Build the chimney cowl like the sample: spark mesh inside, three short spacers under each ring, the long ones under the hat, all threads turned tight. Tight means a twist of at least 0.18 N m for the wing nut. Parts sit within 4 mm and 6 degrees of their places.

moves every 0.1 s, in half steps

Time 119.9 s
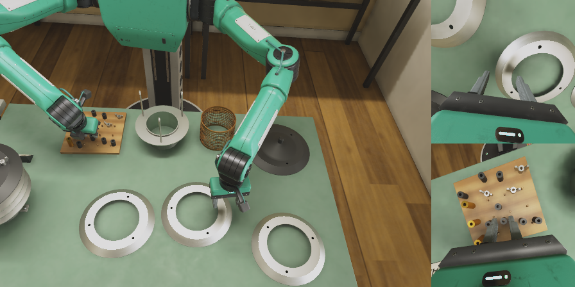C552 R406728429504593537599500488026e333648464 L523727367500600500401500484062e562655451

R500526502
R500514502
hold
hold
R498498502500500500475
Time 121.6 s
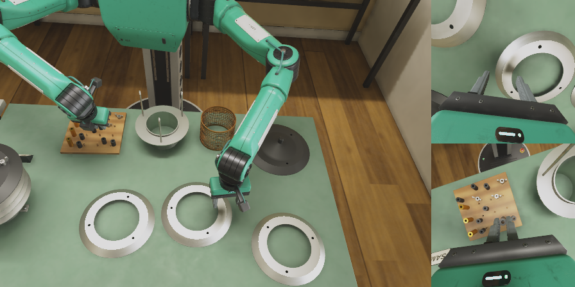C552 R421710426505593538599500488015e342641460 L523727367500600500401500484062e562655451

R583442482e578476472
R583442480e581474476
R583440480
R581442482
R581442482
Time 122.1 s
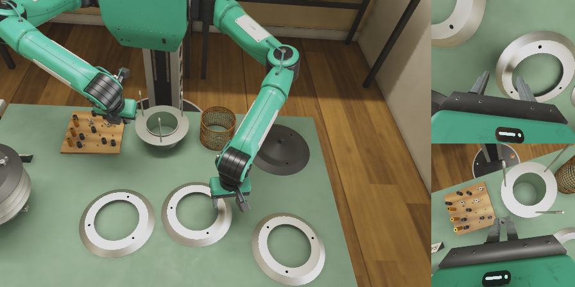C552 R442695421504593538599500488015e363635455 L523727367500600500401500484062e562655451

R581442480
R581444482
R577446483e598484499
R571450485
R553470490
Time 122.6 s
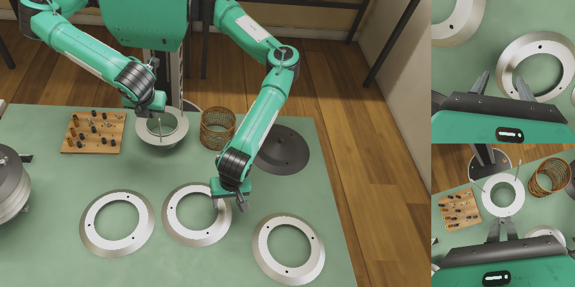C552 R466679415504593537599500488015e388630454 L524727367500600500401500484062e562655451

R532494494
R510502497
hold
hold
R498498504
